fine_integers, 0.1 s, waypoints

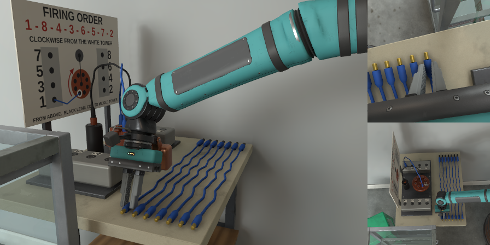R 725 -225 817, 11 34 -93, 96 -29 0, 13. Camera 571 387 1142, 5 -97 -22, -100 -5 0
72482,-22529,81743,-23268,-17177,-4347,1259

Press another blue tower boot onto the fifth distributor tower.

72436,-22643,86129,-22949,-18823,-4644,30
